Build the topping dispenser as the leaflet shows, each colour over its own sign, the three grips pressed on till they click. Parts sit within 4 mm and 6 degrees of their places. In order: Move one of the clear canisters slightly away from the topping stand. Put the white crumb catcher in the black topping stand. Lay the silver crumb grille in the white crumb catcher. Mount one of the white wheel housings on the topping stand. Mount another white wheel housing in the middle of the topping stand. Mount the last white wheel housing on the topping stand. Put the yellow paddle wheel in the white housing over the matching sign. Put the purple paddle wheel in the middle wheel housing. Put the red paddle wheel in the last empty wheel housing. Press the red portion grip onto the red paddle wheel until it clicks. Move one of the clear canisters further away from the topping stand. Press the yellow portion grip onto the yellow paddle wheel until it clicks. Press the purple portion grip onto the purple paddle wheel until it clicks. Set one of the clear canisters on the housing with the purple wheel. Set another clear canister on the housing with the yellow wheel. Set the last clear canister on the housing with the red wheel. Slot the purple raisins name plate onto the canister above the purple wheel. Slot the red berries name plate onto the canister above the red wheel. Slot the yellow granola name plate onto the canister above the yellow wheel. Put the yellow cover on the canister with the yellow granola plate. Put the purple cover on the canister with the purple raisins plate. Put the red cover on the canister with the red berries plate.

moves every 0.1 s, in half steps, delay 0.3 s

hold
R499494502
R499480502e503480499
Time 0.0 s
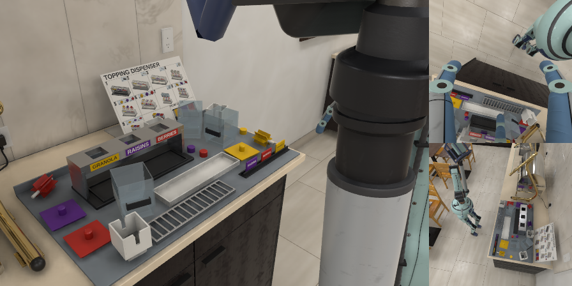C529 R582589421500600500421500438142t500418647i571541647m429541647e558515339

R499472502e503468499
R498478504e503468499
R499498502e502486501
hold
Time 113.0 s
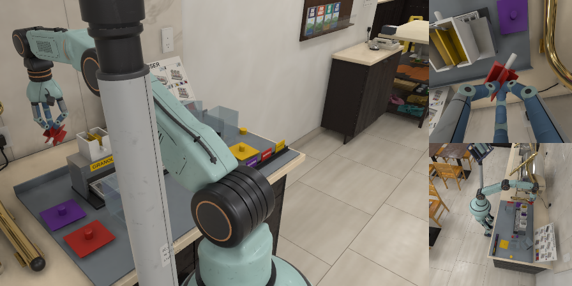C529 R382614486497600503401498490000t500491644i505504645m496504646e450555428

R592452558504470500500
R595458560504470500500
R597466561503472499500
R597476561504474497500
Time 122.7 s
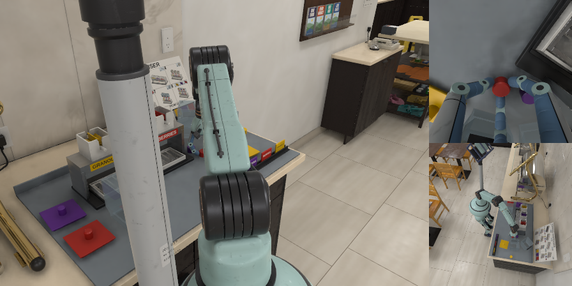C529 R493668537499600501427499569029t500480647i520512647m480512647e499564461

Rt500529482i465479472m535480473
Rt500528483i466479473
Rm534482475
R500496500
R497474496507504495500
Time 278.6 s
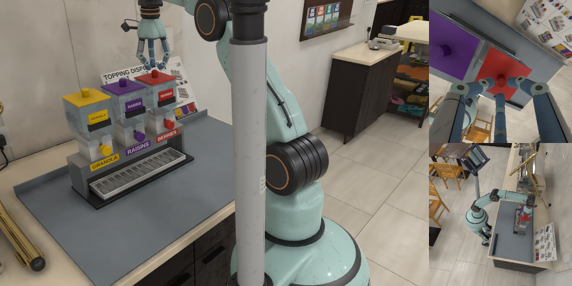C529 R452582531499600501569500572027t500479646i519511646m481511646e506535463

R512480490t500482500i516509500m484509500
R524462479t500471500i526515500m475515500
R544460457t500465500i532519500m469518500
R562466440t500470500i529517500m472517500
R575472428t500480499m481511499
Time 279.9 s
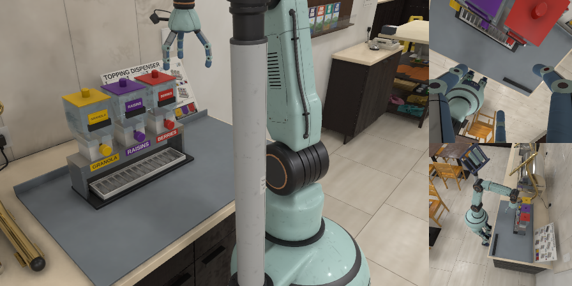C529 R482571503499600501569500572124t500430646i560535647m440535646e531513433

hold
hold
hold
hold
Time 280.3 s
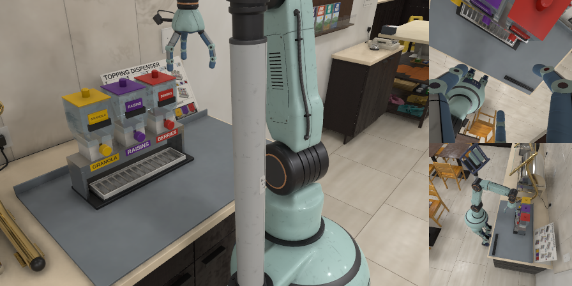C529 R483571501499600501569500572124t500430646i560535647m440535646e533512430

hold
hold
hold
hold
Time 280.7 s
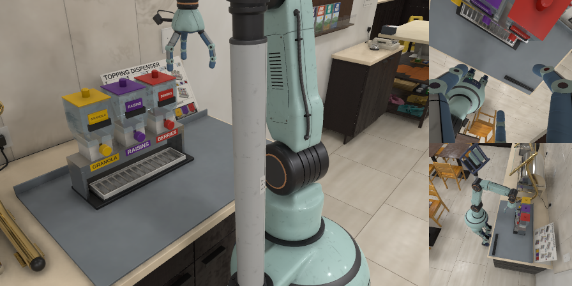C529 R483571501499600501569500572124t500430646i560535647m440535646e533512430

hold
hold
hold
hold
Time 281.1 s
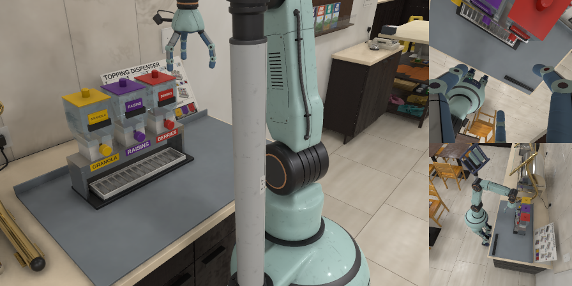C529 R483571501499600501569500572124t500430646i560535647m440535646e533512430

done
